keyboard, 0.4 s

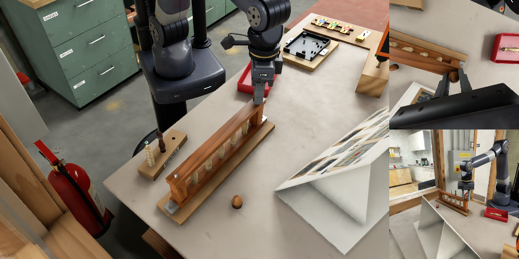R 127 521 608, -1 100 1, 10 0 99, 24. Camera 1561, -5 72 69, 100 7 0

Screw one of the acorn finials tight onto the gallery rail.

> a1 s1 e49 x24
